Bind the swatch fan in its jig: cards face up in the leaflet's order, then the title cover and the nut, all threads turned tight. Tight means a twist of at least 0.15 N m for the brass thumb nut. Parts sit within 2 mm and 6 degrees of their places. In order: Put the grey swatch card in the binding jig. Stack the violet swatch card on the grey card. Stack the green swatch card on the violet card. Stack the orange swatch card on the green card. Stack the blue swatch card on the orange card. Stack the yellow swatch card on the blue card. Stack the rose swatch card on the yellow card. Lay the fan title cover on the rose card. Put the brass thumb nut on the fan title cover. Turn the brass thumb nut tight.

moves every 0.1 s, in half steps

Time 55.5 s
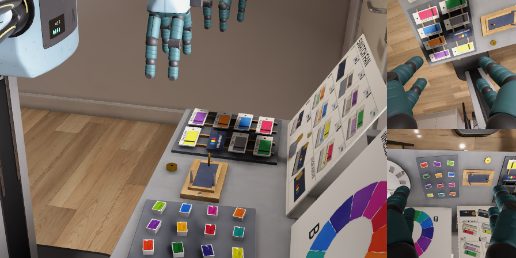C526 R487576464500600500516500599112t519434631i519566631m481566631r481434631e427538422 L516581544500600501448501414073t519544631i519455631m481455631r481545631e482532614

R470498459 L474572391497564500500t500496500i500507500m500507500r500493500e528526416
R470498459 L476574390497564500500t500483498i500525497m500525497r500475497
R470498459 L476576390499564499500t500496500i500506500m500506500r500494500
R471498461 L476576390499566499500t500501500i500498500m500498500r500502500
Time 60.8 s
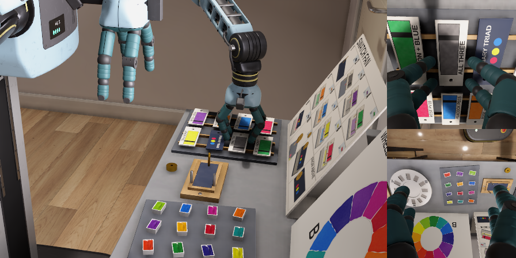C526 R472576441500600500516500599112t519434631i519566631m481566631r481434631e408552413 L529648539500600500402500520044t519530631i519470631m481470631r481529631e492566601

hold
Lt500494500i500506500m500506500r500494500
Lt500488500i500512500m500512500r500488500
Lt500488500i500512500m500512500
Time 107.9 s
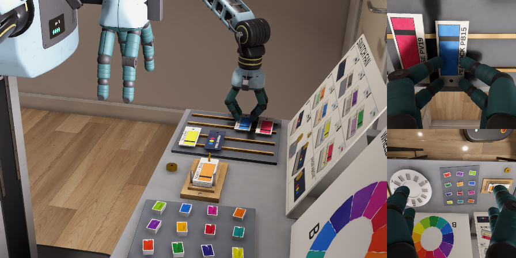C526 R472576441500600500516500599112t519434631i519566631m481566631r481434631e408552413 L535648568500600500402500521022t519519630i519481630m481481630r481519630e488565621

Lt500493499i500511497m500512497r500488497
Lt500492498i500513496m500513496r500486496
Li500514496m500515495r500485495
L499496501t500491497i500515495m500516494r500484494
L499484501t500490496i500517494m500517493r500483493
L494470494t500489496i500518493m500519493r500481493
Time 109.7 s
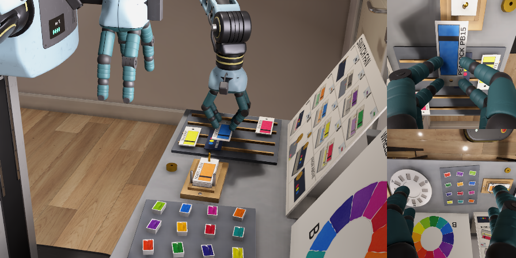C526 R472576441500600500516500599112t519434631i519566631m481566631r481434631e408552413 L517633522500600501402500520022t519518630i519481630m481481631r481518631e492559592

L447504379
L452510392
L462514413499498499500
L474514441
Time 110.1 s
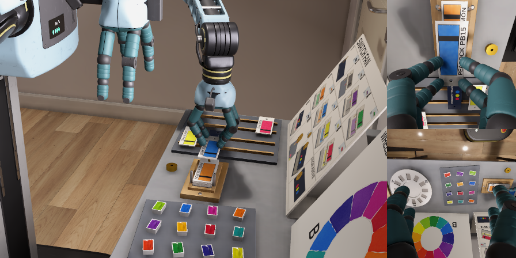C526 R472576441500600500516500599112t519434631i519566631m481566631r481434631e408552413 L510635504500600501402499520022t519518630i519481630m481481631r481518631e489562575

L484518468
L493516485
hold
hold
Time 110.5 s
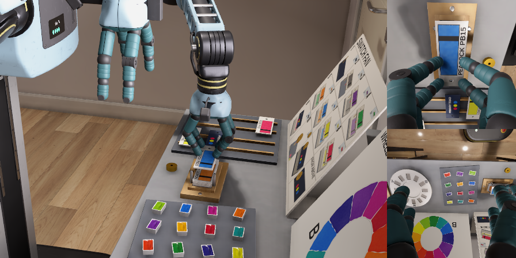C526 R472576441500600500516500599112t519434631i519566631m481566631r481434631e408552413 L508637499500600500402500519022t519518630i519481630m481481631r481518631e487564571

hold
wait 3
L499498504
hold
L499498504
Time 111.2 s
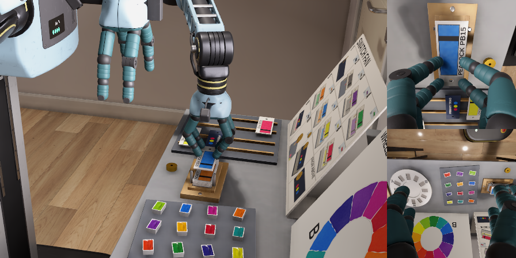C526 R472576441500600500516500599112t519434631i519566631m481566631r481434631e408552413 L508637499500600500402500519022t519518630i519481630m481481631r481518631e487564571

hold
hold
L497504503
L497510503
L497516503
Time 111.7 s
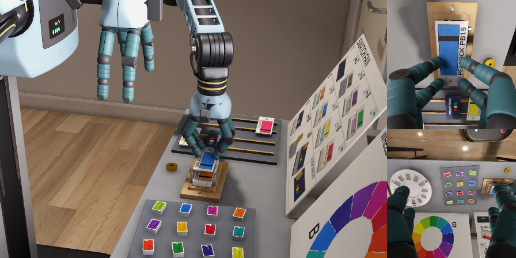C526 R472576441500600500516500599112t519434631i519566631m481566631r481434631e408552413 L508638499500600500402500519022t519518630i519481630m481481631r481518631e487564571

L497520503
L499522501
L499522501
hold
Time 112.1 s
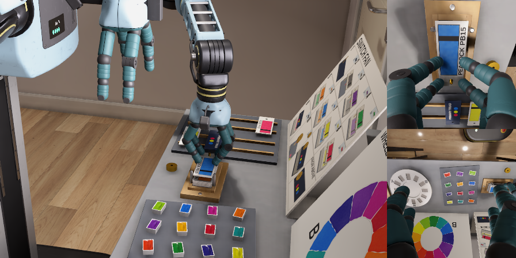C526 R472576441500600500516500599112t519434631i519566631m481566631r481434631e408552413 L508642499500600500402500519022t519518630i519481630m481481631r481518631e487566570

hold
hold
hold
L499504504
L497508503
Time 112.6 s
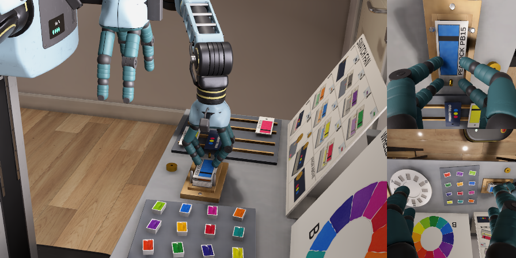C526 R472576441500600500516500599112t519434631i519566631m481566631r481434631e408552413 L508643499500600500402500519022t519518630i519481630m481481631r481518631e487567570

L497508503
L499506501m500530485
L499504501t500487495i500521491m500522490r500478490
Lt500498499i500506498m500506498r500494498
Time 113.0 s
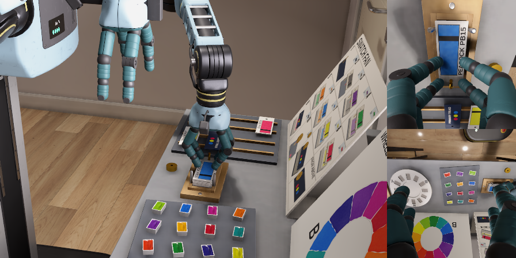C526 R472576441500600500516500599112t519434631i519566631m481566631r481434631e408552413 L508644499500600500402500519022t519519630i519481630m481481631r481518631e487568570

Lt500507501i500494500m500494500r500506500
Lt500508501i500492501m500492501r500508501
Lt500508501i500491501m500491501r500509501
Lt500503500i500495500m500495500r500505500
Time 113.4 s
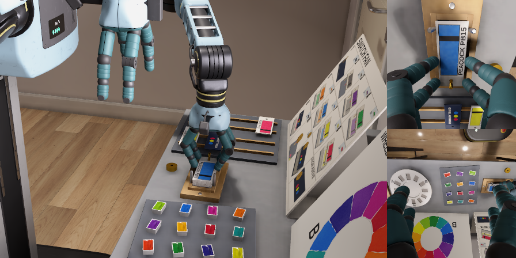C526 R472576441500600500516500599112t519434631i519566631m481566631r481434631e408552413 L508644499500600500402500519036t519526631i519474631m481474631r481525631e487568570

Li500499500m500499500r500502500
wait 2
L500474503t500504500i500496500m500496500r500504500
L497450509m500496500
L494436538r500503500e516452544
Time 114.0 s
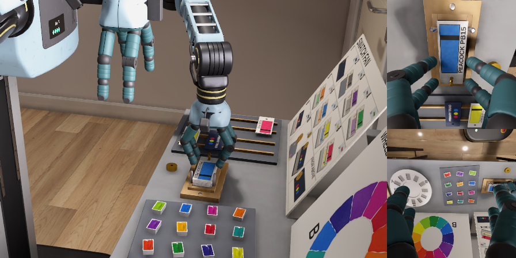C526 R472576441500600500516500599112t519434631i519566631m481566631r481434631e408552413 L508641499500600500402500519041t519529631i519472631m481472631r481529631e487566571

L486442575e525446575
L480458606
L478476623501498501500
L477494630
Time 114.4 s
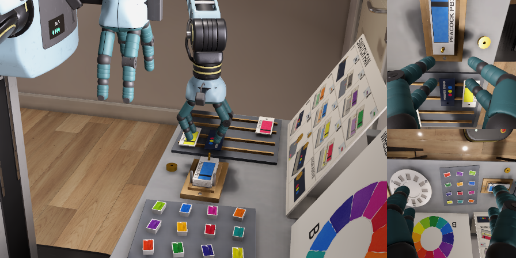C526 R472576441500600500516500599112t519434631i519566631m481566631r481434631e408552413 L506634513501600500402501519044t519530631i519470631m481470631r481530631e491558586

L475504632
L474516631
L474524628
L478530609
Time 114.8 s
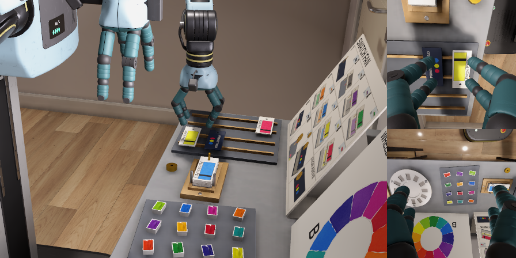C526 R472576441500600500516500599112t519434631i519566631m481566631r481434631e408552413 L502635534501600500402501518044t519530631i519470631m481470631r481530631e491555606

L482532585
L488532555
L492528534
L495518517e499502507
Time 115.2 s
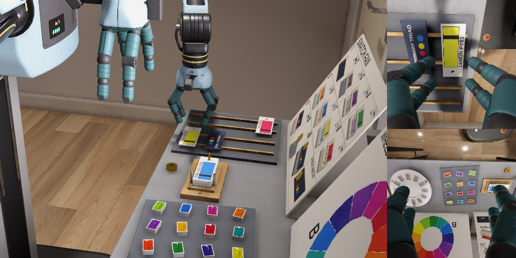C526 R472576441500600500516500599112t519434631i519566631m481566631r481434631e408552413 L500640545500600500402500518044t519530631i519470631m481470631r481530631e490557615

L497510509
hold
hold
hold
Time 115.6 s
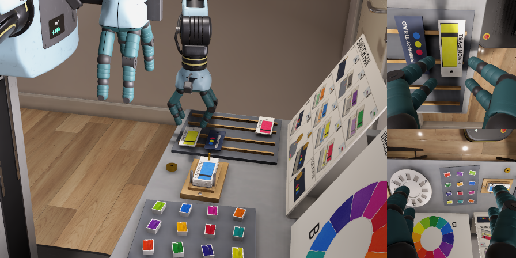C526 R472576441500600500516500599112t519434631i519566631m481566631r481434631e408552413 L500642545500600500402500518044t519530631i519470631m481470631r481530631e490557615

L499518501500498500500
L497534503
L497540503
L497534503
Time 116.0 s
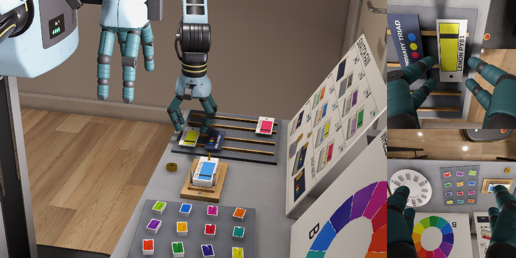C526 R472576441500600500516500599112t519434631i519566631m481566631r481434631e408552413 L500647546500600501401500517044t519530631i519470631m481470631r481530631e490559614

L499520501
L499510501
hold
Lt500494500i500506500m500506500r500494500
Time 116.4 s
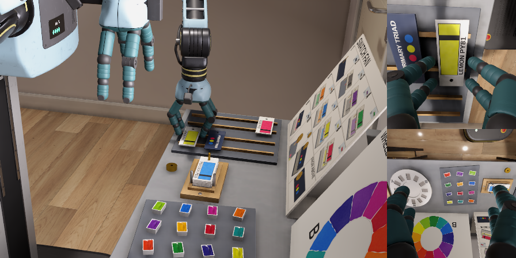C526 R472576441500600500516500599112t519434631i519566631m481566631r481434631e408552413 L500649545500600501401500517044t519530631i519470631m481470631r481530631e490560614

Lt500488500i500512500m500512500r500488500
Lm500512500r500488500
Lt500498499i500504499m500505499r500495499
Lt500494498i500510497m500511497r500489497
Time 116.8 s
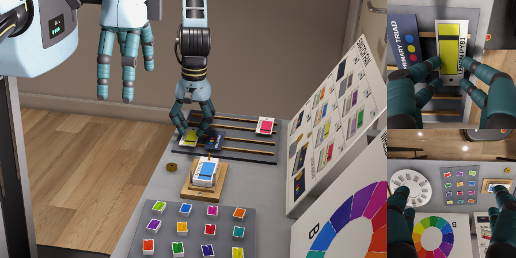C526 R472576441500600500516500599112t519434631i519566631m481566631r481434631e408552413 L500648545500600500401500517026t519521630i519479631m481480631r481520631e490560614

Lt500493498i500511496m500511496r500489496
Lt500492499i500511497m500511497r500489497
Lt500493498i500511497m500512496r500488496
Lt500492498i500513497m500513496r500487496
Lt500491497i500514495m500515495r500485495
Li500515494m500516494r500484494
L499496501t500489497i500517494m500517494r500483494
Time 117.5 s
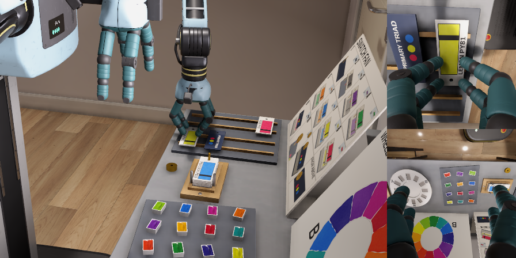C526 R472576441500600500516500599112t519434631i519566631m481566631r481434631e408552413 L500648545500600500401500517022t519519630i519481630m481481631r481519631e490560614

L499486501t500489496i500518493m500519493r500482493
L499470496t500488495i500519492m500520492r500480492
L501454487t500487495i500520492m500521491r500479491
L505444463t500486495i500522491m500522491r500478491
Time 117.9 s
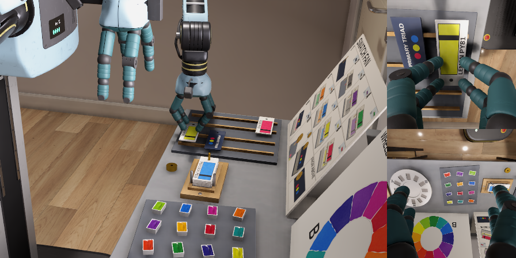C526 R472576441500600500516500599112t519434631i519566631m481566631r481434631e408552413 L500644544500600500401500517022t519519630i519481630m481481631r481518631e490558614

L510440435500502500500t500485494i500523490m500523490r500477490
L516446409i500524489m500525489r500475489
L518456392t500484493i500525488m500526488r500474488
L518468384t500483493i500526488m500527487r500473487e504498390
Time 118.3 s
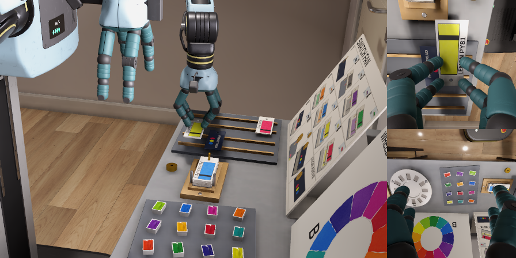C526 R472576441500600500516500599112t519434631i519566631m481566631r481434631e408552413 L503635530500600501402500518022t519519630i519481630m481481631r481518631e492556603

L518478378t500482492i500528487m500528486r500472486
L518486378
L518496378t500481492i500530485m500530485r500470485
L517506394497502497500
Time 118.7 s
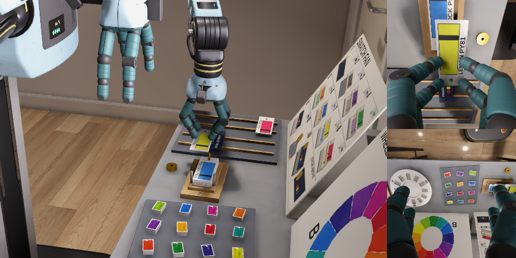C526 R472576441500600500516500599112t519434631i519566631m481566631r481434631e408552413 L507633510499600501402499518021t519519630i519481630m481481631r481518631e491558584

L513514415
L508518443
L505520469
L503516486
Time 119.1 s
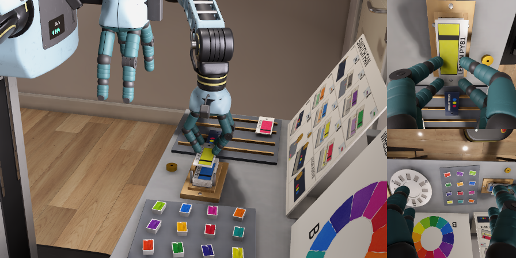C526 R472576441500600500516500599112t519434631i519566631m481566631r481434631e408552413 L508636500500600501402500519021t519519630i519481630m481481631r481518631e488562572

hold
L499504501
hold
hold
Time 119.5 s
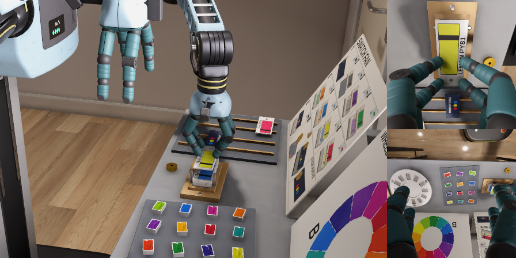C526 R472576441500600500516500599112t519434631i519566631m481566631r481434631e408552413 L508637500500600500402500519021t519519630i519481630m481481631r481518631e487563571

hold
L499506501
L499512501500500503500
L499518501
L499520501
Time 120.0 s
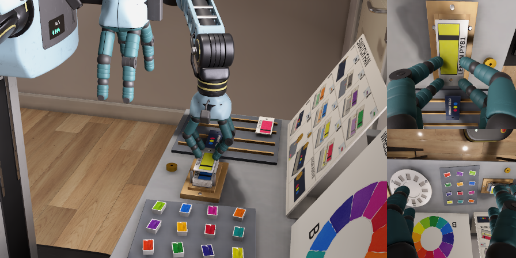C526 R472576441500600500516500599112t519434631i519566631m481566631r481434631e408552413 L508639500499600501402499519021t519519630i519481630m481481631r481518631e487564571

L497520503
L497520503
hold
L500508503
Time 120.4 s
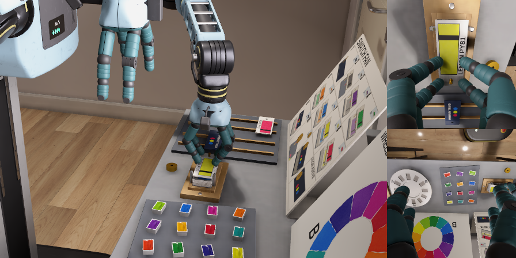C526 R472576441500600500516500599112t519434631i519566631m481566631r481434631e408552413 L508642500499600501402499519021t519519630i519481630m481481631r481518631e487566570

hold
hold
hold
hold
L497502503
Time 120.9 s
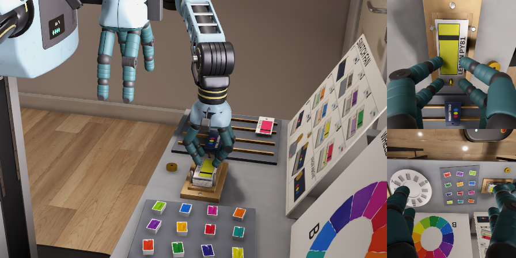C526 R472576441500600500516500599112t519434631i519566631m481566631r481434631e408552413 L508643500499600500402499519021t519519630i519481630m481481631r481518631e487567570

L497504503
Lt500487494i500522490m500522490r500478490
L499502501t500498499i500506498m500506498r500494498
Lt500506500i500494500m500494500r500506500
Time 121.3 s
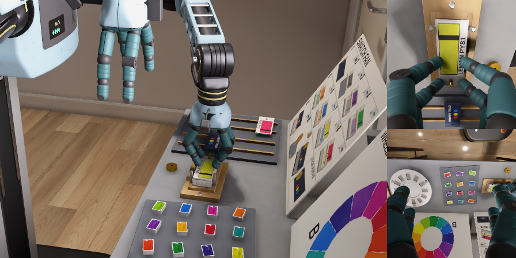C526 R472576441500600500516500599112t519434631i519566631m481566631r481434631e408552413 L508644500499600501402499519022t519519630i519481630m481481631r481519631e487567570

Lt500508501i500492500m500492500r500508500
Lt500508501i500491501m500491501r500509501
Lt500504501i500495501m500495501r500505501
Lt500501500i500499500m500499500
hold
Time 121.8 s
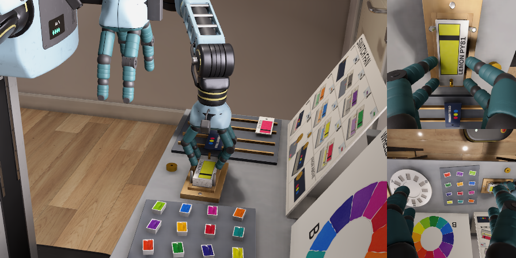C526 R472576441500600500516500599112t519434631i519566631m481566631r481434631e408552413 L508644500499600500402499519036t519526631i519474631m481474631r481526631e487567570

Lr500499500
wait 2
L500474506t500504500i500496500m500496500r500504499
L506450514
L525440543
L545448577500502500500r500502500
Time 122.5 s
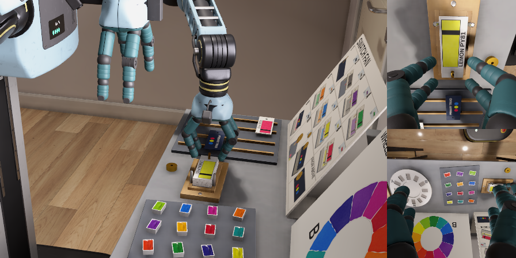C526 R472576441500600500516500599112t519434631i519566631m481566631r481434631e408552413 L510638502499600500402499519043t519530631i519471631m481471631r481529631e488564573

L562466602
L570480615500502500500
L574490619
L573496621
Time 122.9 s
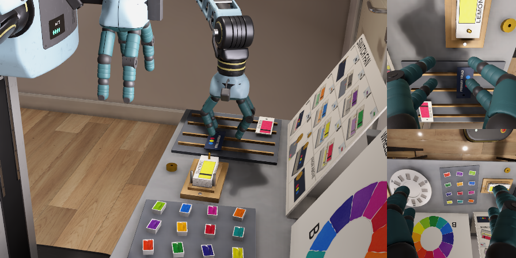C526 R473576441500600500516500599112t519434631i519566631m481566631r481434631e408552413 L520634519500600500402500520044t519530631i519471631m481470631r481530631e492561588

L573500621e505494578
L574504622501502499500
L574508622
L574512619500502500500
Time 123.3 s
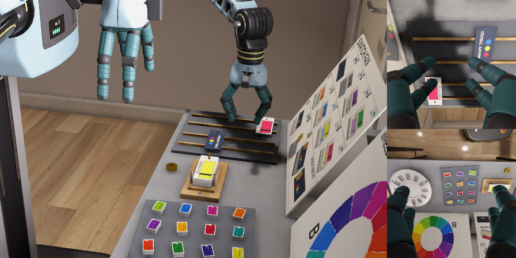C526 R472576441500600500516500599112t519434631i519566631m481566631r481434631e408552413 L532634538500600500402500521044t519530631i519471631m481470631r481530631e492560601

L574518619
L571524616500502500500
L561526601
L547526581
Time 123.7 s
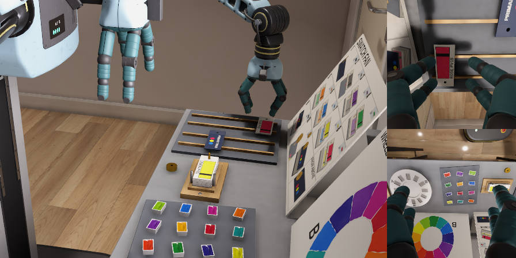C526 R472576441500600500516500599112t519434631i519566631m481566631r481434631e408552413 L544638556499600500402499522044t519530631i519471631m481470631r481530631e491563609

L531526555
L517524534
L509516517501500499500
L503508508
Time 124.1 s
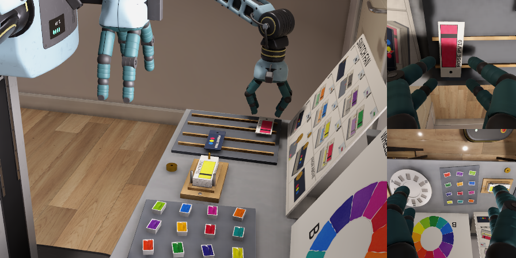C526 R472576441500600500516500599112t519434631i519566631m481566631r481434631e408552413 L548642563499600500402499522044t519530631i519471631m481470631r481530631e491566610

hold
hold
hold
L499516501
L497534500
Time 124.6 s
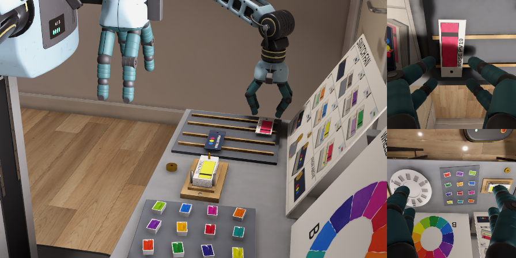C526 R472576441500600500516500599112t519434631i519566631m481566631r481434631e408552413 L549642564500600500402500522044t519530631i519471631m481470631r481530631e491566610

L497540500
L496534501
L497520503
hold
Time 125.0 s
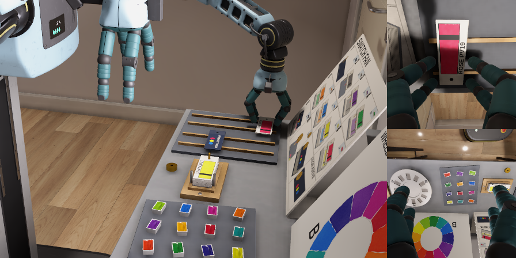C526 R473576441500600500516500599112t519434631i519566631m481566631r481434631e408552413 L548648564500600500402500522044t519530631i519471631m481470631r481530631e491569609

L499502501
Lt500494500i500505500m500505500r500494500
Lt500488500i500511500m500512500r500488500
Lt500488500i500511500
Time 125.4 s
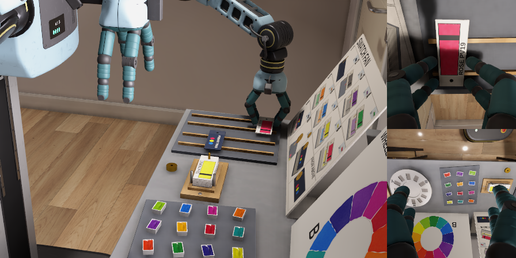C526 R472576441500600500516500599112t519434631i519566631m481566631r481434631e408552413 L549649564500600500402500522035t519525631i519474631m481474631r481526631e491569609

Lt500498499i500504499m500504499r500496499
Lt500494498i500510497m500510497r500490497
Lt500493498i500511497m500511497r500489497
Li500511497m500511497r500489497
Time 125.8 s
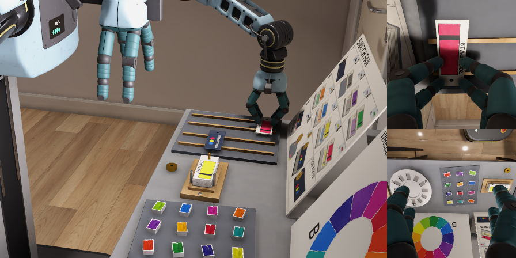C526 R472576441500600500516500599112t519434631i519566631m481566631r481434631e408552413 L549648563500600500402500522022t519519630i519481630m481481630r481519630e491569609

Lt500493498i500511497m500511497r500489497
Lt500492498i500512496m500513496r500487496
Lt500491497i500514495m500514495r500486495
Lt500490497i500515495m500515495r500485495
L499496501t500489496i500516494m500517494r500483494
L499484501i500517494m500518493r500482493
L493468493t500488496i500519493m500519493r500481493
L483454480t500487495i500520492m500520492r500480492
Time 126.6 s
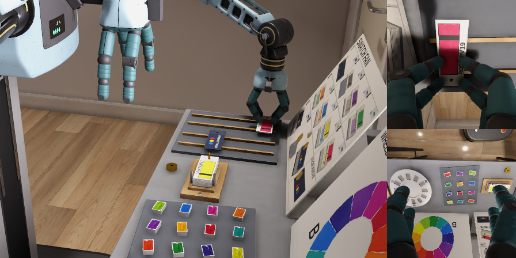C526 R473576441500600500516500599112t519434631i519566631m481566631r481434631e408552413 L549647563500600500402500522022t519519630i519481630m481481631r481519630e491568609

L468448458t500486495i500521491m500522491r500479491
L452446431t500485494i500522490m500523490r500477490e503464480
L439452408500498500500t500484494i500524490m500524489r500476490
L429460395i500525489m500525489r500475489
